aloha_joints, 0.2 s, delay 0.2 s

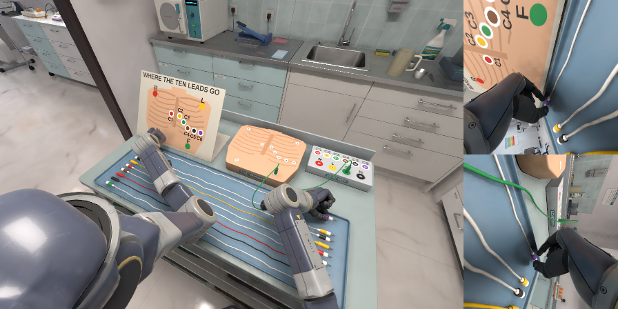R joints -34 27 -7 75 -53 -91 16, 518 -95 28, 1 -73 -68, 100 2 0, 3, tips 15 34 124, 16 60 125, 6 44 74, -10 40 66, -22 39 60. L joints 11 42 57 69 -10 -42 -89, 515 640 28, 0 73 -69, -100 0 0, 3, tips 15 -33 124, 16 -60 126, 7 -43 74, -10 -40 66, -21 -39 60. Torso joints 614. Base. Camera 106 38 617, 63 31 -71, 45 -90 0
[0.190, 0.727, 0.987, 1.210, -0.176, -0.726, -1.555, 0.03, 0.015, -0.033, 0.124, 0.016, -0.060, 0.126, 0.007, -0.043, 0.074, -0.010, -0.040, 0.066, -0.021, -0.039, 0.060, -0.591, 0.474, -0.114, 1.313, -0.932, -1.592, 0.272, 0.03, 0.015, 0.034, 0.124, 0.016, 0.060, 0.125, 0.006, 0.044, 0.074, -0.010, 0.040, 0.066, -0.022, 0.039, 0.060, 0.614, 0.000, 0.000, 0.000]

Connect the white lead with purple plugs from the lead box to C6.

[0.150, 0.664, 1.004, 1.195, -0.156, -0.582, -1.580, 0.03, 0.015, -0.034, 0.124, 0.015, -0.060, 0.125, 0.007, -0.043, 0.074, -0.010, -0.040, 0.066, -0.021, -0.039, 0.060, -0.608, 0.474, -0.140, 1.218, -0.996, -1.598, 0.328, 0.04, 0.015, 0.033, 0.124, 0.016, 0.060, 0.125, 0.006, 0.044, 0.073, -0.010, 0.040, 0.065, -0.021, 0.039, 0.060, 0.614, 0.000, 0.000, 0.000]
